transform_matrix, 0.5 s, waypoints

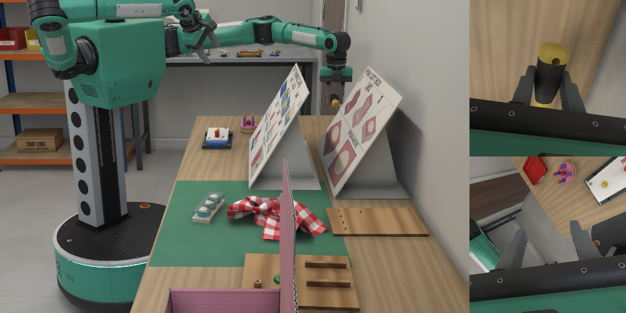R 526 -14 301, -2 66 -75, 3 -75 -66, 59. L 762 388 95, 0 1 -100, 83 55 0, 32. Base. Camera 1686 -1381 582, -58 74 -34, 79 61 -1
right matrix: 0.999 0.029 -0.022 0.526 0.036 -0.751 0.659 -0.014 0.003 -0.660 -0.752 0.301; gripper: 0.059
left matrix: -0.551 0.834 -0.005 0.762 0.834 0.551 0.013 0.388 0.013 0.003 -1.000 0.095; gripper: 0.032
base: 0.000 0.000 0.000

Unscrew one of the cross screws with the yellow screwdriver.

right matrix: 0.999 0.029 -0.022 0.525 0.037 -0.751 0.659 -0.004 0.003 -0.660 -0.751 0.290
left matrix: 0.108 0.989 0.106 0.719 0.983 -0.122 0.139 0.330 0.151 0.089 -0.985 0.147; gripper: 0.023
